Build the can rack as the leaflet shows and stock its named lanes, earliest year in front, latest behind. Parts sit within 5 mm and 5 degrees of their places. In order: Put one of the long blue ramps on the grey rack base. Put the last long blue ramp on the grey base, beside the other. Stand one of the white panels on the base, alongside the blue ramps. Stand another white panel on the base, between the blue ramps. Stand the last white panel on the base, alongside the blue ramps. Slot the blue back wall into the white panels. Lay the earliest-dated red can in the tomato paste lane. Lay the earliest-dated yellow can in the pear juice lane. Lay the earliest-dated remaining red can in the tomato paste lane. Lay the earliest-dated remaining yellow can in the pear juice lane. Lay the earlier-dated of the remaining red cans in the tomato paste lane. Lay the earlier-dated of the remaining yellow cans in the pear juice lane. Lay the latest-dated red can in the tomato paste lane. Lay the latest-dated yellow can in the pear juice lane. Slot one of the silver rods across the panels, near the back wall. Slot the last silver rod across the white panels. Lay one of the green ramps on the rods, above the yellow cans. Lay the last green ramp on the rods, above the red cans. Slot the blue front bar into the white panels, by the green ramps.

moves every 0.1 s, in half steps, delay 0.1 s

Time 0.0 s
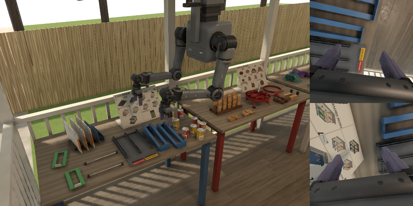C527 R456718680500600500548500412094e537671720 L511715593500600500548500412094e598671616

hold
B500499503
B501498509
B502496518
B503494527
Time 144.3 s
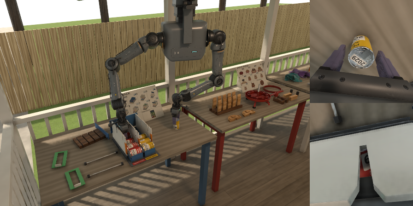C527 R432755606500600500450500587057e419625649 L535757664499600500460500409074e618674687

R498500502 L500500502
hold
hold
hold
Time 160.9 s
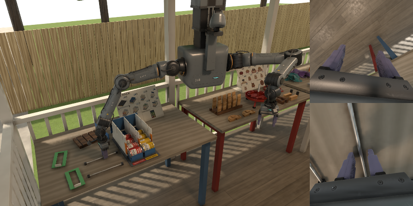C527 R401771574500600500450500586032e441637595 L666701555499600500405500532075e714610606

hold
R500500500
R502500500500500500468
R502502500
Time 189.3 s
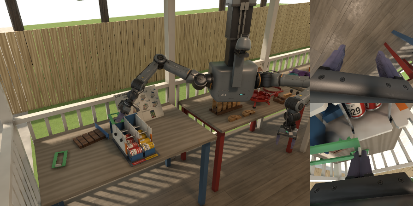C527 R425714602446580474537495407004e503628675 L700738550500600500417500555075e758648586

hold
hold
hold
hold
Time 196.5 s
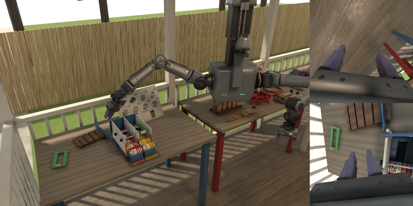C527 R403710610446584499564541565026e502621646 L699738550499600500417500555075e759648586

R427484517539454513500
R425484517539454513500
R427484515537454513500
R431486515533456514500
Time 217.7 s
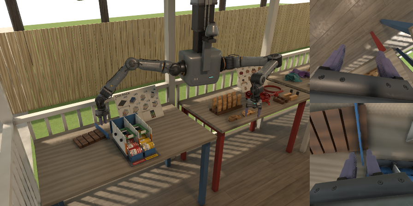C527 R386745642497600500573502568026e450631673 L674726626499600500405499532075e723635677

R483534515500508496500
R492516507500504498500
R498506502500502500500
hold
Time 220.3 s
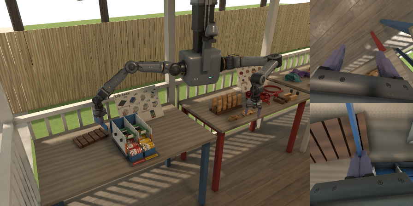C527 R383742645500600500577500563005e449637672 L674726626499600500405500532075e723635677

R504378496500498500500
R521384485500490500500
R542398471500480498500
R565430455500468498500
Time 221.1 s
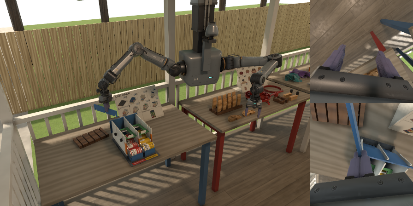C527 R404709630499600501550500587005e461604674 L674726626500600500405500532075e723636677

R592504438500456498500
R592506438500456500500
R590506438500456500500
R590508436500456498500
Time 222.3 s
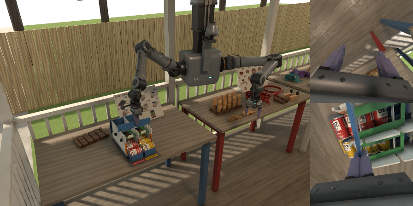C527 R462714589500600500456500590005e475598652 L674726626500600500405500532075e723635676

R519520485498492500500
R508514495
hold
R500500498500500500500
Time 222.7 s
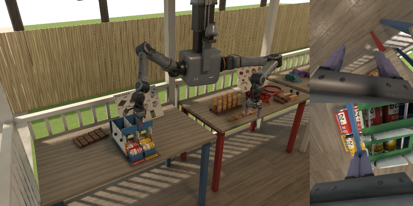C527 R466718587500600500450500587005e477599647 L674726626499600500405500532075e723636677

hold
hold
R498500500
R498506500
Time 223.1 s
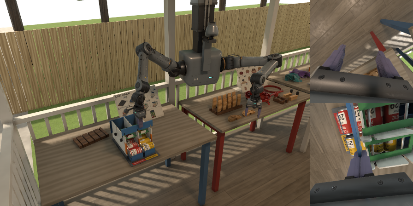C527 R466718586500600500450500587005e477600647 L674726626499600500405500532075e723636677

R500516500
R500524500
R500530500
R500534500
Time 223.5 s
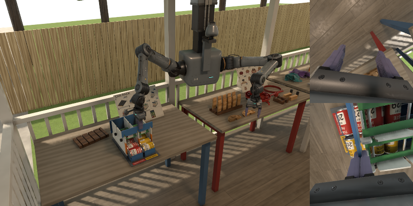C527 R466722586500600500450500587005e476601646 L674726626499600500405500532075e723636677

R500532502498498500500
R500526500
R500518500500500500500
R500510500
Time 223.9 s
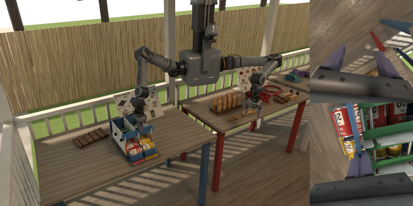C527 R466728587500600499449501586005e474605644 L674726626499600500405500532075e723635677

hold
R500500500500500500513
hold
hold
R500502500
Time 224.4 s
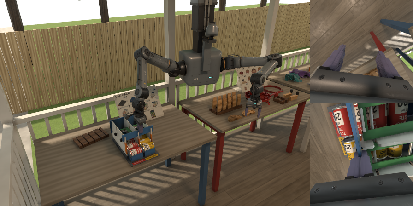C527 R466729587500600500450500586005e474606643 L674726626499600500405500532075e723636677

hold
hold
hold
hold
R500486500
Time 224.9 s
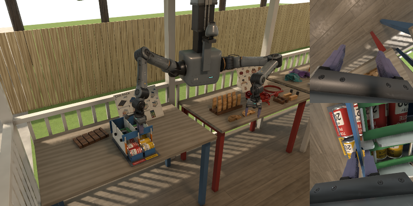C527 R466729587500600500450500586018e474607643 L674726626499600500405499532075e723636677

R502470502500500500540
R510458505500500500540
R525454514500500500540
R552460530500500500540e502468536
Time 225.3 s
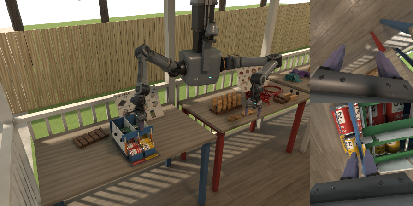C527 R468722587500600499450501586025e475603646 L674726626499600500405499532075e723636677

R577470545500500500528e493476541
R592476552e493480539
R596478552e484492535
R594478552e488496529
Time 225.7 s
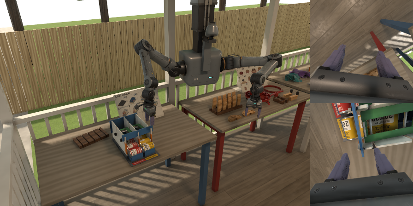C527 R485715597500600499449501586060e474597655 L674726626499600500405499532075e723635677

R594478552e503488518
R588480550e499496510
R577482543e488508507
R554488530
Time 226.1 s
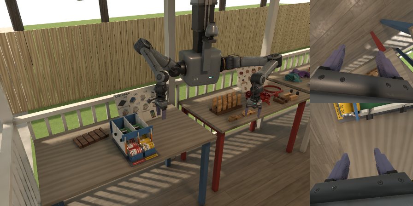C527 R505711608500600499449501586060e473595660 L674726626499600500405500532075e723635677

R535492520
R519496511
hold
hold
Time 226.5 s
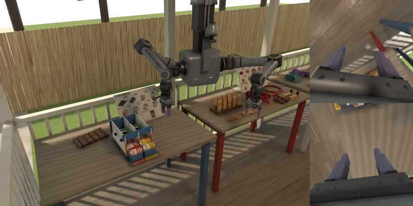C527 R512709612500600499449501586060e473595660 L674726626499600500405500532075e723636677

hold
hold
hold
hold
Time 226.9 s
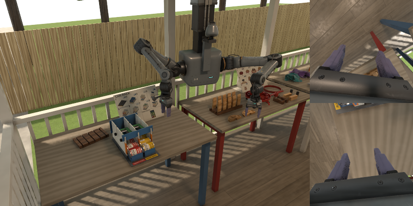C527 R512709612500600499449501586060e473595660 L674726626499600500405500532075e723636677

hold
hold
hold
hold
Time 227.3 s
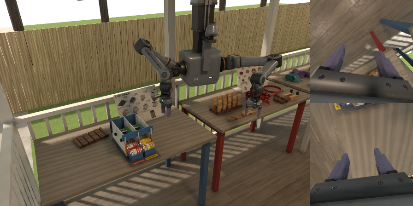C527 R512709612500600499449501586060e473595660 L674726626499600500405500532075e723636677

done
